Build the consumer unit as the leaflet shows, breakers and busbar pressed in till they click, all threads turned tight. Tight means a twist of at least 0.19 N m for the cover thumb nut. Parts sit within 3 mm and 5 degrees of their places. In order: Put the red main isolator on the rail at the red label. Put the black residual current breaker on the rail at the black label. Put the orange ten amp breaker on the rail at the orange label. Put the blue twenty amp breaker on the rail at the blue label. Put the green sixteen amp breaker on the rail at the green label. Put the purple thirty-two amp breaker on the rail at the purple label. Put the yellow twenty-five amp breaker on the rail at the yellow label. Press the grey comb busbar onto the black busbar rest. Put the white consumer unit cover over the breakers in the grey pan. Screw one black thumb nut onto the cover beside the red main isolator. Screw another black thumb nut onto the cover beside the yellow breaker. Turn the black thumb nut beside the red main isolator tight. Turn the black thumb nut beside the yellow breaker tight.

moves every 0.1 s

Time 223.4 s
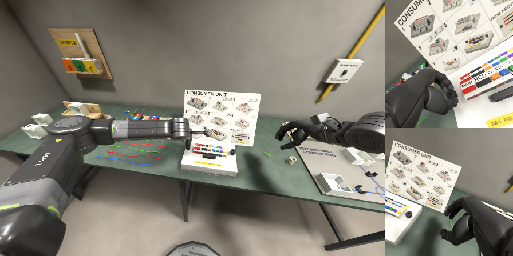C540 R584588332468594514518491598031t515524624i523570625m506570625r490540565l479539560e635552233 L493620357499600500493500400017t521470624i523437625m506438624r490460560l479461555e414562314 E510539

L499499500500520499500t493478492i499511497r500499497l500499498
L499499500500516499500
L500499500500512499500
L500499500500509500500t491478492r499499499l500499498
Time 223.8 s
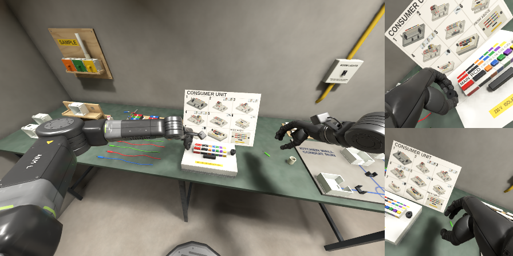C540 R584588332468594515518491598031t515524624i523570625m506570625r490540565l479539560e635552233 L493620357499600500470499405017t521470624i523437625m506439624r490459557l479460552e410562312 E510539

L501499500500508500500
L501499500500507500500
L501498499500507499500t490477491m500505498r500499499e497496499
L501499499500507499500
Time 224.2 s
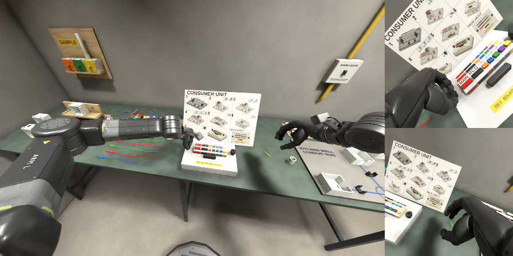C540 R584588332468594514518491598031t515524624i523570625m506570625r490540565l479539560e635552233 L493620357499600500462500408017t521470624i523437625m505439624r490458556l478459551e408561312 E510539

L501499499500508500500t489478491r500499499l500499500
L501499500500508500500
L501499500500508500500t488478491i499511496
L501499500500508499500
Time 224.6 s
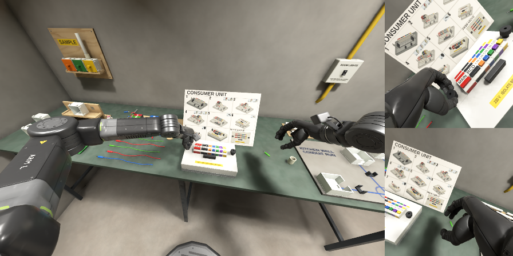C540 R584587332468594515518491598031t515524624i523570625m506570625r490540565l479539560e635552233 L493620357499600500453500412017t520470624i523437625m505439624r490457556l478458551e407560311 E510539

L500499500500508499500
L500499500500499500500
hold
hold
